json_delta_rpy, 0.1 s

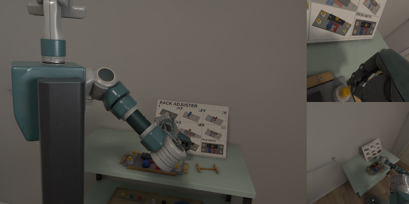R 167 -621 926, 0 -9 -100, 2 -100 9, 0, tips 15 42 124, 24 51 126, 7 52 125, -10 40 64, -22 40 57. Base. Camera -828 109 1478, 85 -47 -23, -47 -88 7

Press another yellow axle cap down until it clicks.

{"arm": {"position": {"x": 0.6, "y": -0.4, "z": -3.6}}}
